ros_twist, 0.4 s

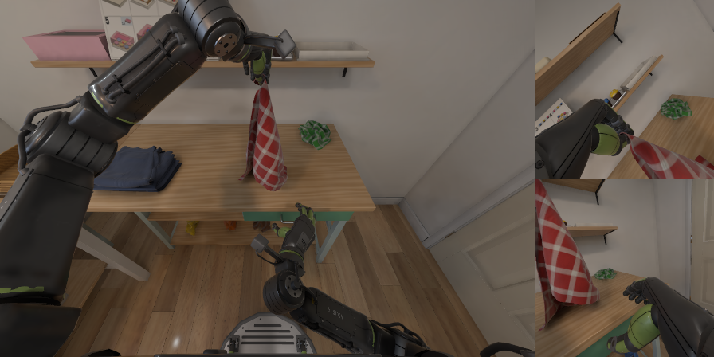R 397 -59 962, 78 24 -58, 50 -80 34, 78, tips 15 0 124, 21 94 126, 4 93 125, -13 93 122, -28 93 108. L 600 14 1280, 47 -7 -88, -82 35 -46, 0, tips 14 -43 123, 22 -49 125, 5 -49 127, -12 -47 122, -28 -49 109. Base. Head 0 46. Camera 103 0 1432, 70 0 -72, 0 -100 0

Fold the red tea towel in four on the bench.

right_twist: {linear: {x: 0.000, y: 0.000, z: 0.000}, angular: {x: 0.00, y: 0.00, z: 0.00}}
right_gripper: {position: 0.078}
right_thumb: {thumb_x: 0.000, thumb_y: 0.000, thumb_z: 0.000}
right_index: {index_x: 0.000, index_y: 0.000, index_z: 0.000}
right_middle: {middle_x: 0.000, middle_y: 0.000, middle_z: 0.000}
right_ring: {ring_x: 0.000, ring_y: 0.000, ring_z: 0.000}
right_little: {little_x: 0.000, little_y: 0.000, little_z: 0.000}
left_twist: {linear: {x: 0.014, y: 0.022, z: 0.059}, angular: {x: -0.10, y: -0.23, z: 0.49}}
left_gripper: {position: 0.000}
left_thumb: {thumb_x: 0.000, thumb_y: 0.000, thumb_z: 0.000}
left_index: {index_x: 0.000, index_y: 0.000, index_z: 0.000}
left_middle: {middle_x: 0.000, middle_y: 0.000, middle_z: 0.000}
left_ring: {ring_x: 0.000, ring_y: 0.000, ring_z: 0.000}
left_little: {little_x: 0.000, little_y: 0.000, little_z: 0.000}
cmd_vel: {linear: {x: 0.000, y: 0.000}, angular: {z: 0.000}}
head: {pan: 0.00, tilt: 0.00}
